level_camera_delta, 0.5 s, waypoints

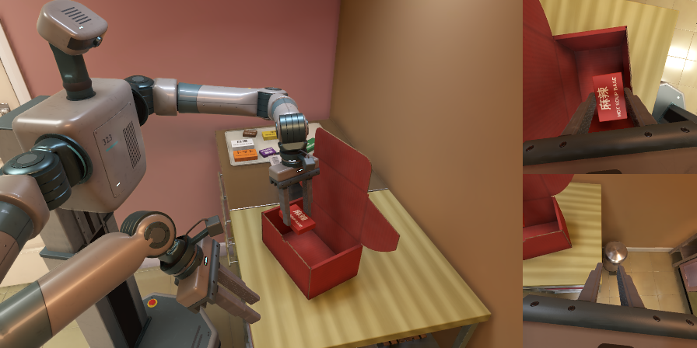R -30 594 416, 61 79 2, 4 0 -100, 30. L 88 652 745, 8 99 -14, -86 0 -51, 58. Base. Camera 1745, -1 56 83, 100 2 0

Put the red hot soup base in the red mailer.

R500500501 L511500483499503499497 B500500500
